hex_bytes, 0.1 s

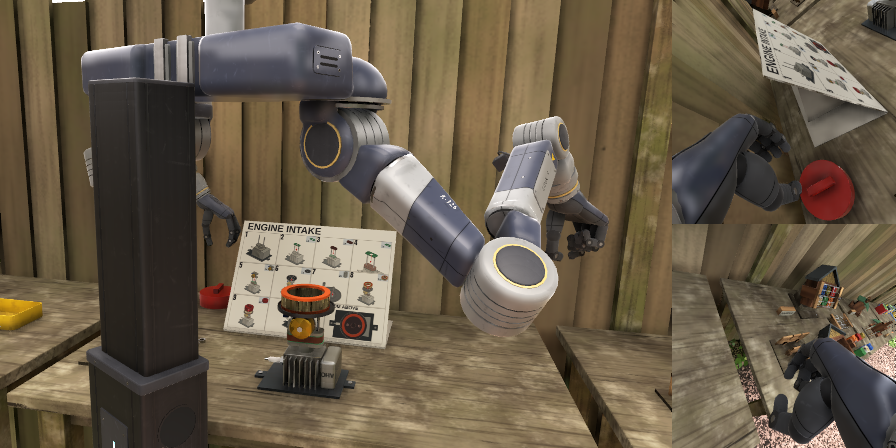R 408 222 893, 0 100 0, 87 0 49, 11, tips 17 29 107, 18 66 108, 6 44 74, -10 40 66, -21 39 59. L -326 343 1493, 0 100 0, -100 0 7, 40, tips 15 -19 124, 21 -74 126, 4 -74 126, -12 -75 122, -28 -77 109. Base. Camera 533, 1 18 98, 100 -3 0

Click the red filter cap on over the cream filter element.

800800800800800800E2B8008008008008008008008008008008008008008008007DC83F909800800800960800800800800800800800800800800800800800800800800800800
